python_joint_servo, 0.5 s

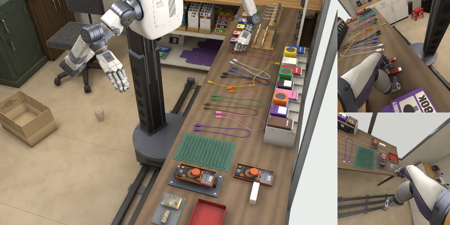R joints -14 59 57 126 75 -102 9, 360 -479 372, 0 0 -100, 100 0 0, 96, tips 15 -12 123, 21 106 124, 4 106 125, -13 107 122, -28 104 102. L joints 70 87 -139 77 -16 56 57, 181 517 -3, -31 -14 -94, -43 90 1, 13, tips 18 -27 107, 17 -67 108, 7 -43 74, -10 -40 66, -22 -39 60. Torso joints 789. Base. Camera 1426 -1067 1237, -59 46 -66, 66 75 -6
right.servo_j([-0.252, 1.028, 0.987, 2.199, 1.311, -1.773, 0.159])
right.gripper.move(0.096)
right.move_thumb(0.015, -0.012, 0.123)
right.move_index(0.021, 0.106, 0.124)
right.move_middle(0.004, 0.106, 0.125)
right.move_ring(-0.013, 0.107, 0.122)
right.move_little(-0.028, 0.104, 0.102)
left.servo_j([1.228, 1.518, -2.433, 1.342, -0.286, 0.969, 1.001])
left.gripper.move(0.013)
left.move_thumb(0.018, -0.027, 0.107)
left.move_index(0.017, -0.067, 0.108)
left.move_middle(0.007, -0.043, 0.074)
left.move_ring(-0.010, -0.040, 0.066)
left.move_little(-0.022, -0.039, 0.060)
torso.move(0.789)
base.move(0.000, 0.000, 0.000)

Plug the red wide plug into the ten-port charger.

right.servo_j([-0.251, 1.031, 0.986, 2.200, 1.312, -1.773, 0.162])
left.servo_j([1.141, 1.506, -2.355, 1.328, -0.274, 0.969, 0.993])
left.gripper.move(0.012)
left.move_thumb(0.017, -0.028, 0.107)
left.move_index(0.017, -0.066, 0.108)
left.move_little(-0.021, -0.039, 0.060)
